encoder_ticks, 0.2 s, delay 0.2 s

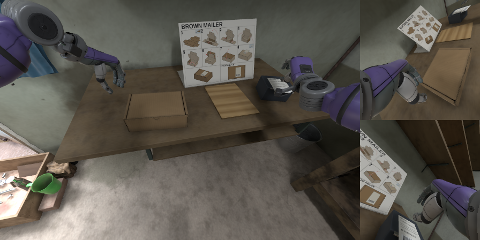R joints 97 82 -86 96 -23 -44 113, 611 -544 966, 68 -38 -63, 58 -25 78, 28, tips 15 25 125, 21 68 125, 4 69 125, -12 68 121. L joints 118 42 -77 89 84 -66 7, 610 125 985, -3 2 -100, -77 63 3, 30, tips 15 -24 124, 21 -69 125, 4 -69 125, -13 -70 122. Torso joints 370. Base. Camera 182 -15 1248, 66 -13 -74, -19 -98 0
3151,2984,1067,3142,1784,1542,3332,28,15,25,125,21,68,125,4,69,125,-12,68,121,3391,2529,1173,3057,3001,1293,2129,30,15,-24,124,21,-69,125,4,-69,125,-13,-70,122,370,0,0,2048

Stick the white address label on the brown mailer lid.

3008,3066,1018,3222,1449,1374,3650,28,15,25,125,21,68,125,4,68,125,-12,68,122,3391,2528,1173,3055,3002,1293,2128,30,15,-24,124,21,-69,125,4,-70,125,-13,-70,122,370,0,0,2048
